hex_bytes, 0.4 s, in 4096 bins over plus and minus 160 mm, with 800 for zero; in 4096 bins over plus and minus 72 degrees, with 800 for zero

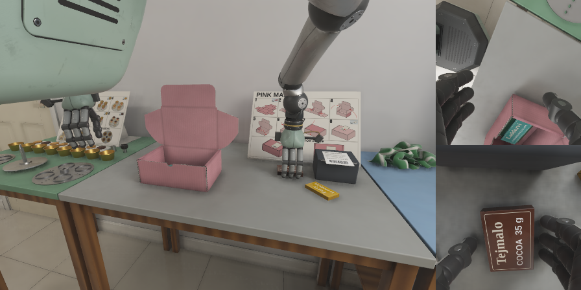R 250 324 713, 0 100 0, -21 0 -98, 76, tips 0 -48 145, 23 46 146, 0 45 146, -23 46 146. L -384 171 625, 10 99 -3, -9 4 100, 85, tips 0 52 145, 23 -50 147, 0 -51 147, -23 -51 147. Base. Camera 1121, -1 31 95, 100 2 0

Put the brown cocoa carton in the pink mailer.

7FF7FC7E880080080085580087B80080078580280077C80380077B80380080080080080080053D800800800800800800800800800800800800800800800
